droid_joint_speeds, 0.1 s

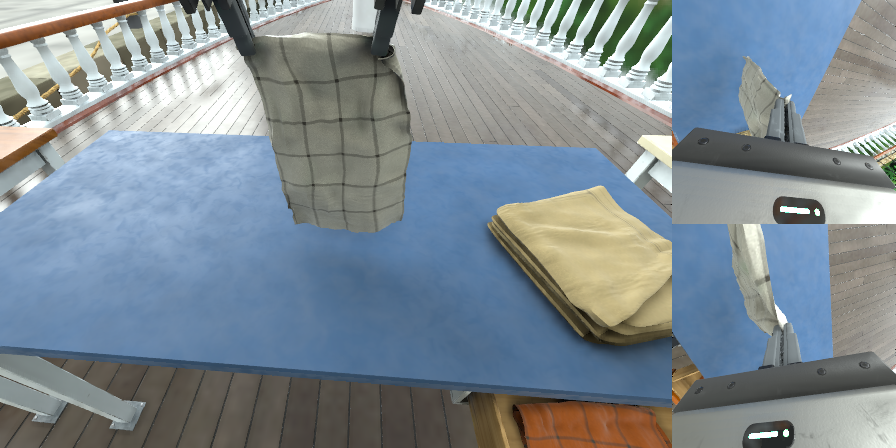R joints 108 16 -75 76 -97 96 -31, 544 -38 1175, 43 10 -90, 90 -3 43, 2. L joints 111 32 -79 83 89 -94 -38, 544 134 1173, 42 -10 -90, 91 2 42, 3. Torso joints 393. Base. Head 2 45. Camera 121 3 1269, 71 3 -71, 4 -100 0

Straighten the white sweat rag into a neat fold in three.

[0.15, -0.06, 0.02, -0.26, -0.07, -0.03, -0.19, 1.00, 0.13, -0.18, 0.05, -0.32, -0.07, -0.03, -0.14, 0.95, 0.000, 0.000, 0.000, 0.00, 0.00, 0.00]
